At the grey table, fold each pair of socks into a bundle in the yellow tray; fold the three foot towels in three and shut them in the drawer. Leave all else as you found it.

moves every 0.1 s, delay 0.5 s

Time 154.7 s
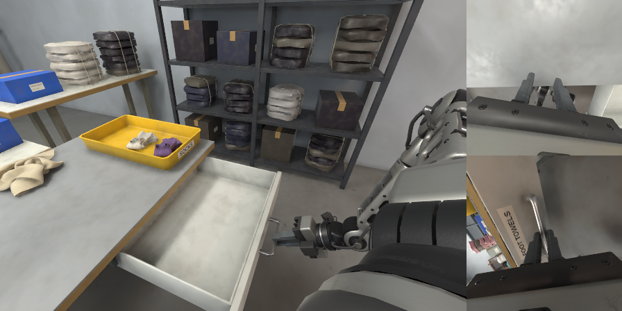C534 R516635343421557521556582486012e577533334 L381583250500600500549500587036e388539179 E450534

hold
hold
hold
hold
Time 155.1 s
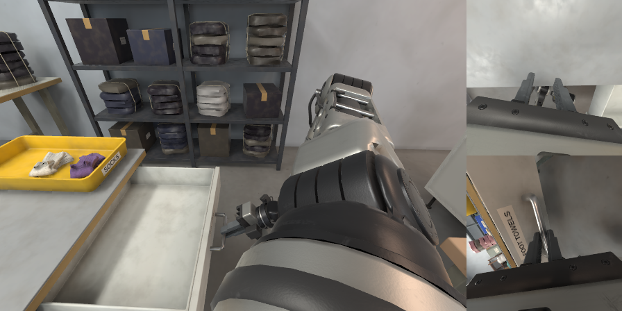C534 R491635344418557503557582498012e552533348 L379583224500600500529500596036e401539156 E438534

R500500500500500500500
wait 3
R500500500500500500512
hold
hold
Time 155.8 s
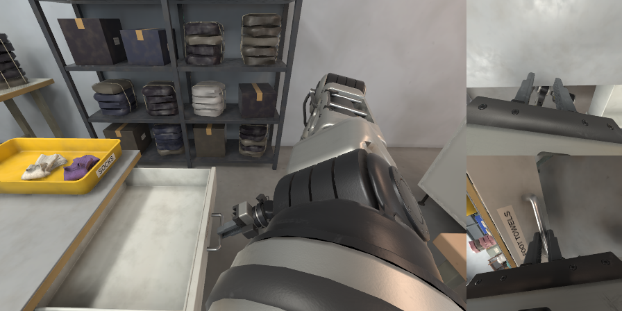C534 R489635344418557502557582499012e551533349 L379583222500600500527500596036e402539155 E437534

hold
R504498500500500500522
R514493499499500500500
R521484499499500500504
R522473500
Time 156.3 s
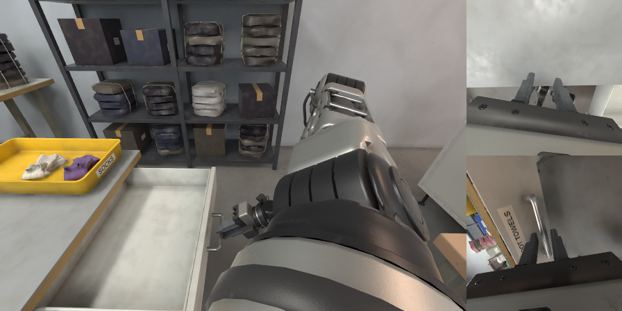C534 R489635344418558502558582499024e551533349 L379583222500600500527500596036e402539155 E437534

R516464503
R504458507
R494456509500501501500
R487457508e468460491
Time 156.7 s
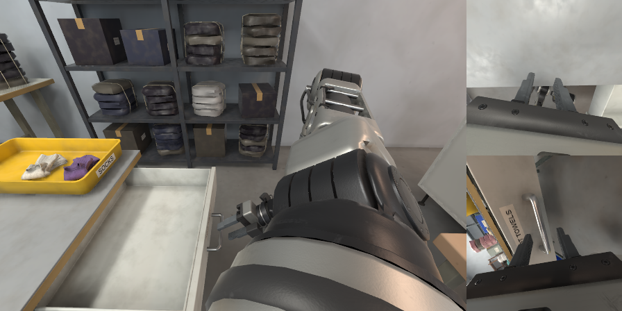C534 R495631344418558501558582499050e546528350 L379583222500600500527500596036e402539155 E437534

R478464507500500500500
R465477504
R457488502500500500500e485484492
R454493500500500499500
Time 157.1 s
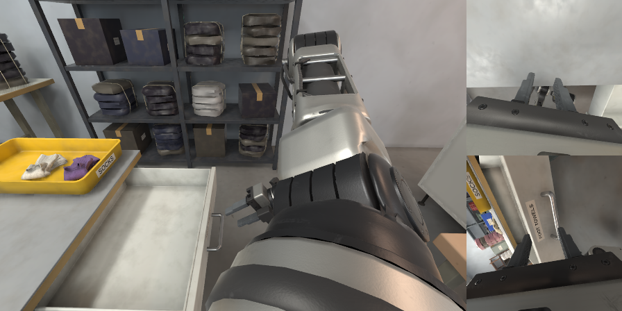C534 R498614346418558502558582498050e532511350 L379583222500600500527500596036e402539155 E437534

R454495499e499493496
R454496499500500499500e504498499
R454497500e497501500
R453497500e499506503
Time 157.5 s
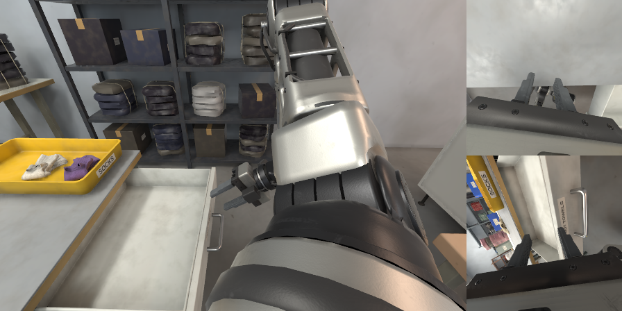C534 R484603348419558502558581498050e522499346 L379583222500600500527500596036e402539155 E437534

R454497499500500499500e497508504
R455497499e486506503
R454498499e483508503
R454498499500500499500e483510503
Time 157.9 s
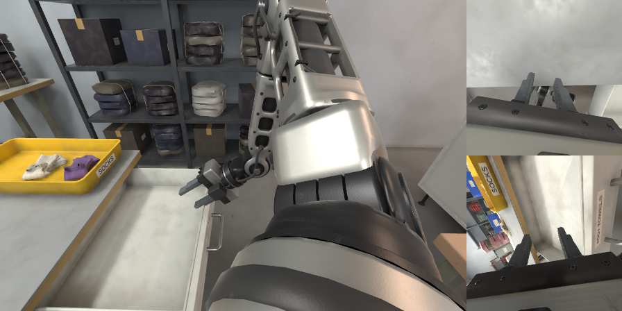C534 R463601348420559502559580498050e521498345 L379583222500600500527500596036e402539155 E437534

R456496499500500498500e481507501
R460494497501499497500e479503498
R469494495502497495500e483499496
R486495494503494492500
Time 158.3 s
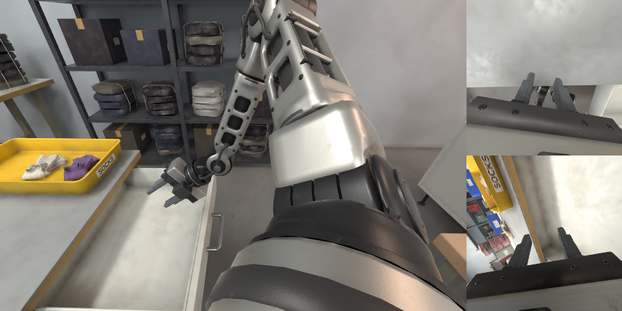C534 R443600347420560502560580498050e516501346 L379583222500600500527500596036e402539155 E437534

R498495494504492489500
R502495493504491487500
R503495493504490487500
R503495493504490487500
